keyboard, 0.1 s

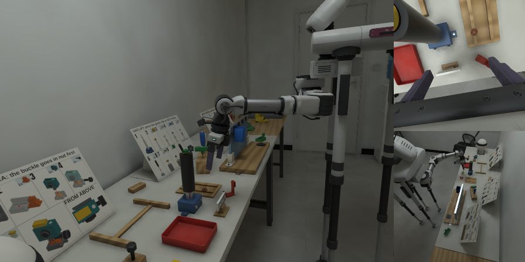R 43 334 904, -20 97 10, 39 -2 92, 110. Base. Camera 517, -2 23 97, 100 7 0

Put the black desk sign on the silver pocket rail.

> d8 f15 s18 j1
